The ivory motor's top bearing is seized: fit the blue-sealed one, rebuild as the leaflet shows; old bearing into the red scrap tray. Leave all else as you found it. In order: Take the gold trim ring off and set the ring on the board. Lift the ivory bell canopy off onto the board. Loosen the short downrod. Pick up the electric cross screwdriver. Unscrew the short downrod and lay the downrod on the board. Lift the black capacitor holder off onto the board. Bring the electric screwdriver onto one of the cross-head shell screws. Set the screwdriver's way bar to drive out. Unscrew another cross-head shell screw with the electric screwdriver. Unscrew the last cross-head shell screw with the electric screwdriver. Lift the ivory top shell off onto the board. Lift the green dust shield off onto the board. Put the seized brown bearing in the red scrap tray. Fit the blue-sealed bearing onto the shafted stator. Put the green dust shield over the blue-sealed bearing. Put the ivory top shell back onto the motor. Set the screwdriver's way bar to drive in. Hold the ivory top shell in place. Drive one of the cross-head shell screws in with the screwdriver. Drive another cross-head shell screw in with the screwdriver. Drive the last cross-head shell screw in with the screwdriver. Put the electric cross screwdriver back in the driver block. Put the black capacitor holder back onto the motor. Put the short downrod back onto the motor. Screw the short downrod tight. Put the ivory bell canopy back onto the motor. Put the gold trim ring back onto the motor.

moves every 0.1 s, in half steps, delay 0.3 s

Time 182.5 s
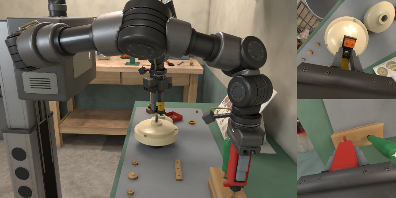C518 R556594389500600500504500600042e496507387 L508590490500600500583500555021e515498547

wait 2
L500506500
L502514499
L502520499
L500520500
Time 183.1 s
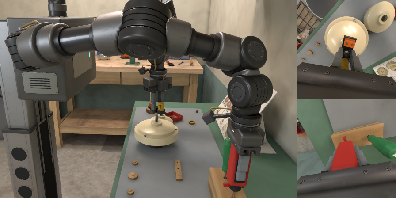C518 R556594389500600500504500600042e496507387 L508590490500600500583500555021e515498547

L498520501
L498522501
L500528500
L500532500
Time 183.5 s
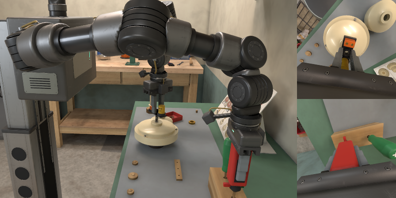C518 R556594389500600500504500600042e496507387 L508594490500600500583500555021e515501546

L498528501
L498518501
L498510501
hold
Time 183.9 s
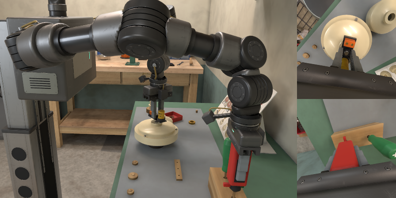C518 R556594389500600500504500600042e496507387 L508599490500600500583500555021e516505545

hold
R498500501500500500522 L500500500502500499511
Le497492495
hold
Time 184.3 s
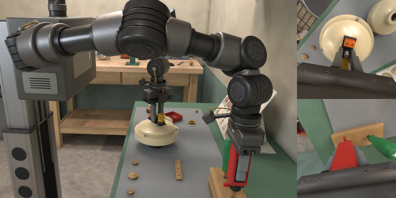C518 R556594389500600500504500600042e496507387 L508602490500600500583500555021e517507545

hold
R500498500
hold
R500498500 L501498502
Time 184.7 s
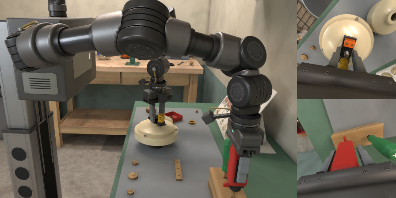C518 R556594389500600500504500600064e496507387 L508602490500600500583500555032e516506544

R498488501 L500488500
R498470501 L498474501
R500442500 L499450503
R500418500 L498432510
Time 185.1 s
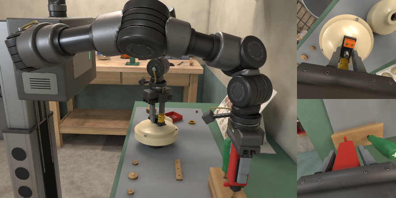C518 R556594389500600500504500600064e496507387 L508602490500600500583500555032e516506544

R498400501 L498438528
R495394503 L497458548
R479408506e476434501 L497482571498498501500e502480571
R458432510e457432477 L497496587
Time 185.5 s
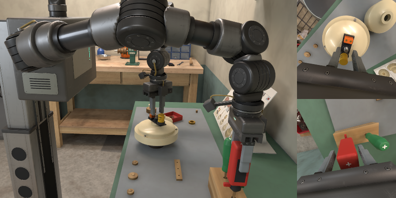C518 R556581389500600500504500600064e494498389 L508591491500600500583500555032e515498548

R426466513e436450440 L496504598500498500500
R404490519e427470422 L494506604502498499503
R397502518e428482424 L493506606
R408504517e438488439 L493506606501498502500
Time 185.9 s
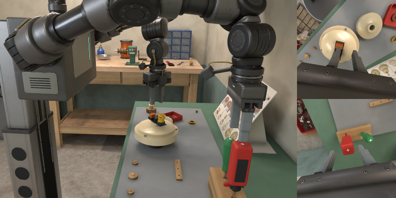C518 R550564390501600499504501600064e486486384 L508588506500600499583500556032e515495565

R433504514 L495506610501498502500
R456502511 L498506611
R480502505 L497506609500498500500
L496508607
